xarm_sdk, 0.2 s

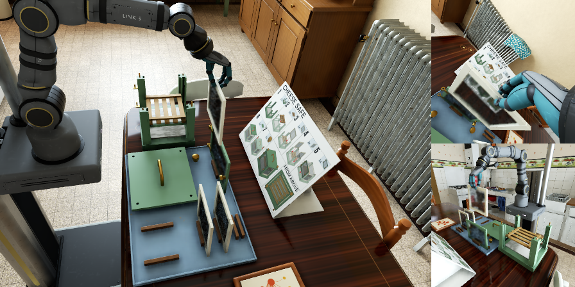R 539 -30 393, 0 -4 -100, 100 1 0, 4, tips 13 32 105, 18 49 105, 3 48 105. Base. Camera 311 -773 889, 23 69 -69, 97 -24 8
arm.set_servo_cartesian([538.5, -29.7, 393.2, -179.8, 2.5, 90.4])
arm.set_gripper_position(39)
arm.move_thumb(12.7, 32.3, 104.7)
arm.move_index(18.2, 48.8, 105.3)
arm.move_middle(3.0, 48.4, 104.6)
base.move(0.0, 0.0, 0.0)

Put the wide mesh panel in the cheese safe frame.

arm.set_servo_cartesian([530.2, 35.0, 392.6, -179.8, 2.9, 90.3])
arm.set_gripper_position(0)
arm.move_thumb(12.8, 41.4, 101.7)
arm.move_index(17.3, 44.8, 103.5)
arm.move_middle(3.3, 44.2, 102.7)
